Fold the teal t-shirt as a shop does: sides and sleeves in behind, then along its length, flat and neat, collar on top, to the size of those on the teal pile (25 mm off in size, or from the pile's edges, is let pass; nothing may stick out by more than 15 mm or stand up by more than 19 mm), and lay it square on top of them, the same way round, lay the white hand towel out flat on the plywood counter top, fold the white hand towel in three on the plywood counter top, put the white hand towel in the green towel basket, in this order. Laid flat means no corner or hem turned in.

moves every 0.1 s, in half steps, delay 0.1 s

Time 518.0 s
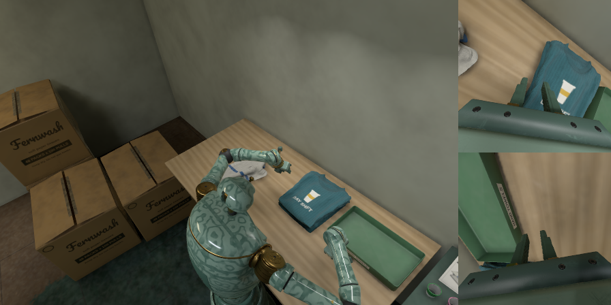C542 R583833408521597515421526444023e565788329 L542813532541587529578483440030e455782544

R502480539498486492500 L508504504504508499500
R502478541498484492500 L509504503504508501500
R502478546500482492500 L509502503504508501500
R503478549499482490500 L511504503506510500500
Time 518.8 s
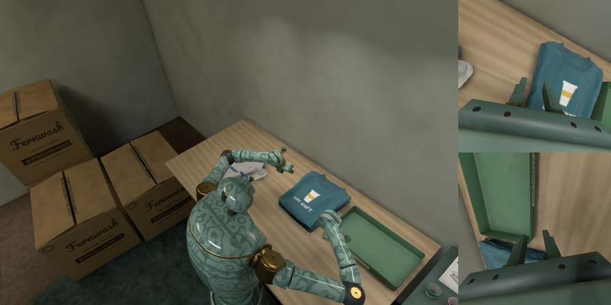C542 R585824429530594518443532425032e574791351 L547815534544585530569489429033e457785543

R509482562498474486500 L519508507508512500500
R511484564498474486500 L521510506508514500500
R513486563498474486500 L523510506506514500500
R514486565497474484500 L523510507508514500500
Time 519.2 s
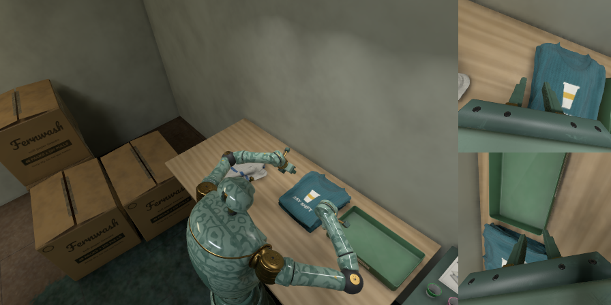C542 R587820442535591522462535414032e576792363 L552818535547583530562493421033e459787542

R516490564497472484500 L525510507508514500500
R518494564497472484500e494522554 L525512507508514500500
R520496563495472485500 L526512509508512500500
R521500562495470485500 L528512508506508498500
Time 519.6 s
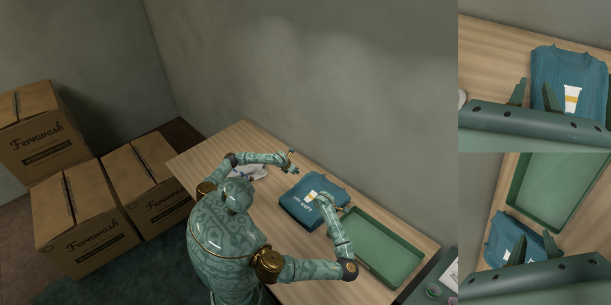C542 R591818457540588527485535408032e575795376 L558820537550581530553499415033e462789540

R523502562495470483500 L529514506503506497500
R523506560494470481500 L529514506503504495500
R524510557492470481500 L530514508503502495500
R526514557492470481500 L530516508503502495500
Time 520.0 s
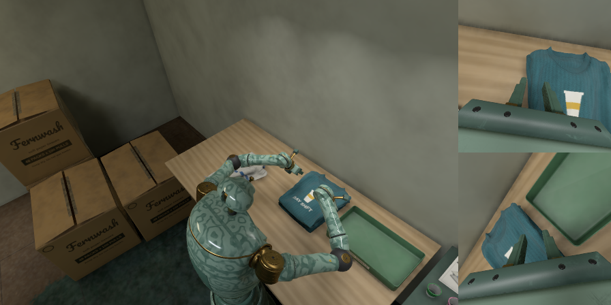C542 R596819471544584531511530405032e573798387 L565824539553579530549500413033e466792538

R525516555493472483500 L531516507
R525518553493472483500 L531516507501502497500
R527520552495472483500 L533516506503504495500
R527522548495474485500 L531516507
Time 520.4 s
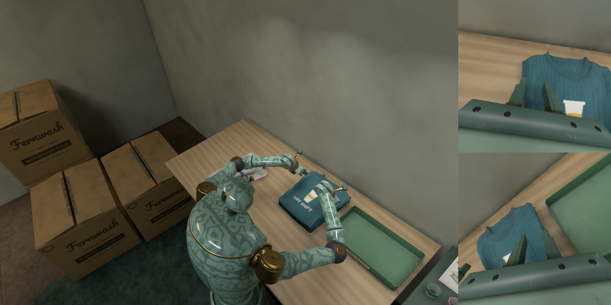C542 R602823483547581535534520408032e570798395 L572828541555578530548500412033e471794534

R526524544495476485500 L529516506501502497500
R526524542495478485500 L528516504501502497500
R524524538496478487500 L527514506503502497500
R524522537496478489500 L526514504503502495500
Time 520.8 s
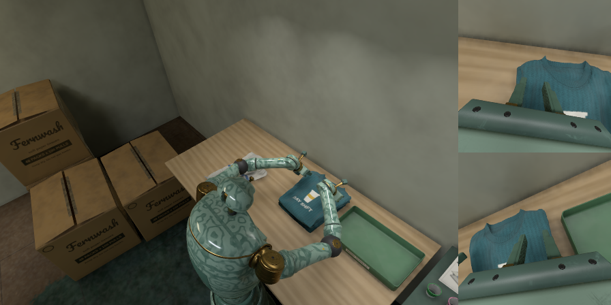C542 R608829493549577540552511415032e568798402 L579832542557576530546500411033e476795531

R525522532496482489500 L526512502
R523522528496484489500 L523512506501502497500
R520522525497484490500 L520510504
R517518520498486492500 L518508503
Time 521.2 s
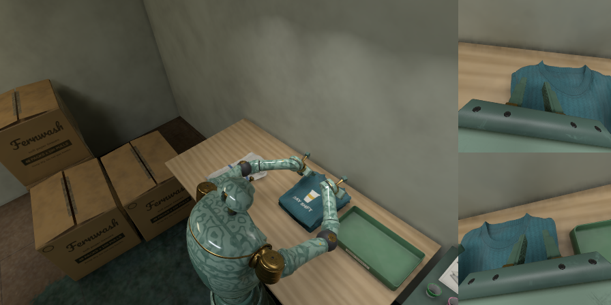C542 R614834501549575544564503423032e565797408 L584835544559575530545500411033e480796527

R510510512498492494500 L511502501501500497500
hold
hold
hold
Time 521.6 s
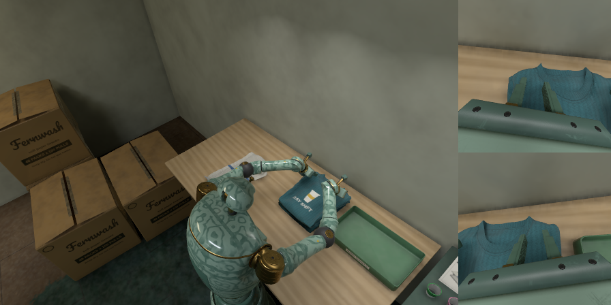C542 R615836503549574546568500427032e564797410 L587836544560574530545500411033e481796526

hold
hold
R506508505 L506508506
R513520509 L514518512
R518526511 L519524515
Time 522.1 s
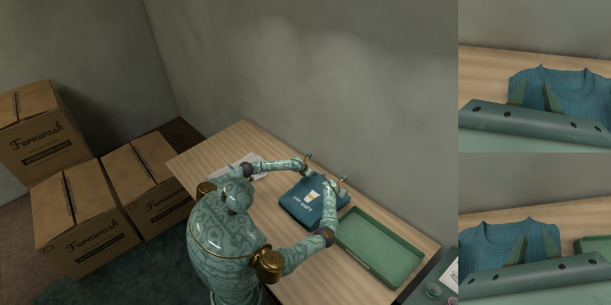C542 R617837504549574546568500427032e562797412 L588837545560574530545500411033e483796524

R518528511 L519526515501500502500
R511528509 L512526511
R506528505 L506526506
R503526501 L503524503
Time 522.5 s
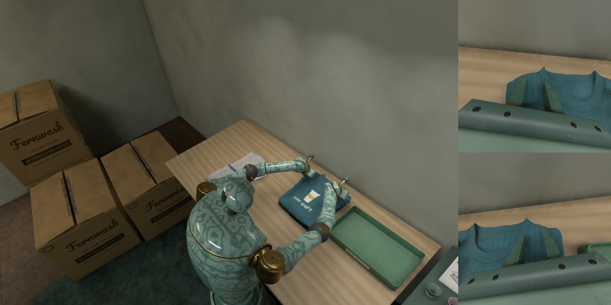C542 R620844506549574546568500427032e558797418 L591843548559575530545500411033e488797519

R500522500 L500522500500500500497
R499516498 L497518499500500500496
R499512498 L497514499
R498508501500500500497 L498506501500500500503
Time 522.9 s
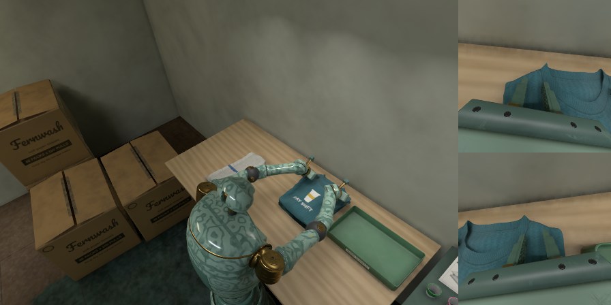C542 R620848506549574546568500427032e557798419 L592848548559575530545500411029e488798517

R498504501500500500509 L500502500
R499500498500500500490
hold
hold
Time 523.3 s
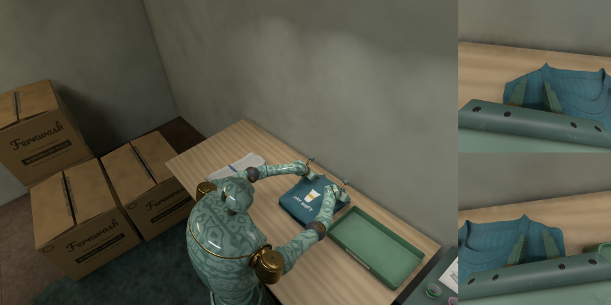C542 R620849506549574546568500427022e557798419 L592849548559575530545500411032e488799517

R500500500498500501509
hold
hold
hold
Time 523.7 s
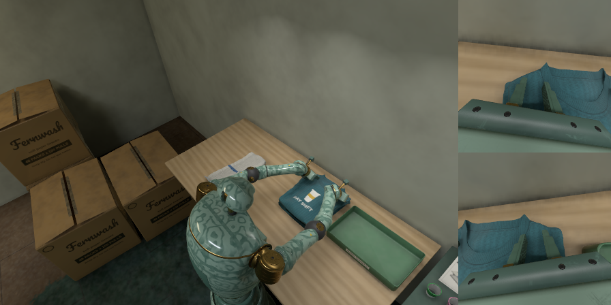C542 R620849506549575545568500427032e556798420 L592849548559575530545500411032e488799517

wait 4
R499502498 L500502500
R499504498 L500504500
hold
hold
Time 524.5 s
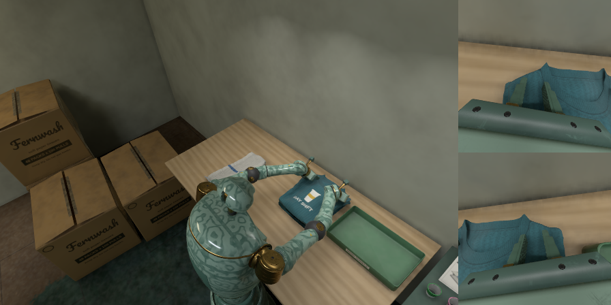C542 R620850506549575545568500427032e556798420 L592849548559575530545500411032e489799517

R498500501
hold
hold
L497502499
R500502500 L497504499
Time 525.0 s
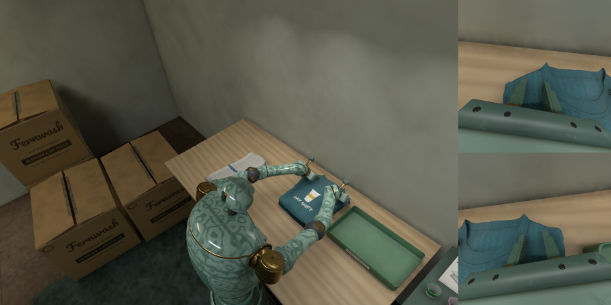C542 R620850506549575545568500427031e556798420 L592849548559575530545500411032e489799517

L500504500
hold
hold
hold
